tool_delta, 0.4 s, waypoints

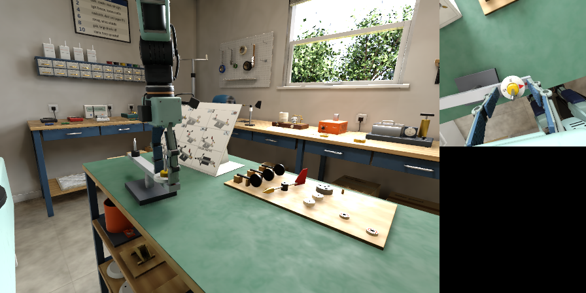R -134 186 508, 2 100 2, 62 0 -78, 74. Base. Camera 294, 1 23 97, 100 -2 0

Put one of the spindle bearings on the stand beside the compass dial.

R504501457500500500500
